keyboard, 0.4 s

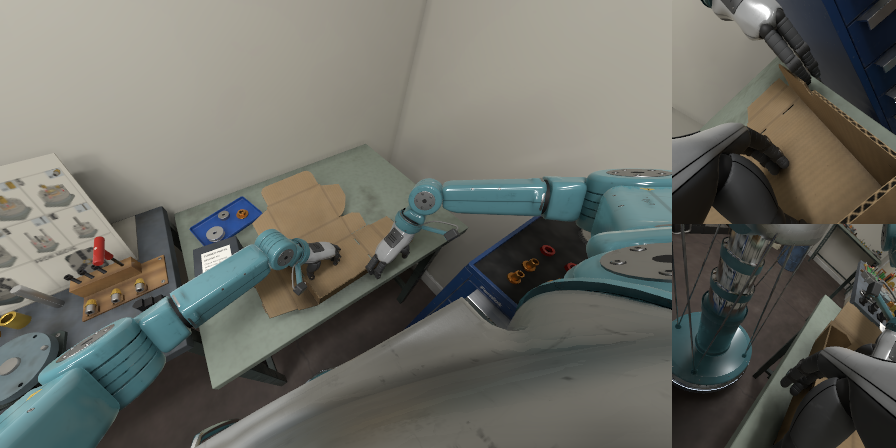R 150 554 292, 19 98 6, -85 19 -49, 81, tips 15 -1 125, 21 95 126, 4 95 125. L -36 598 303, 0 100 0, -78 0 -62, 66, tips 15 -6 125, 21 -86 125, 4 -89 125. Base. Head -26 52. Camera 615, 0 79 62, 100 0 0

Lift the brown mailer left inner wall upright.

R> a2 f16 w9 k8 q8 j13 x1 L> z2
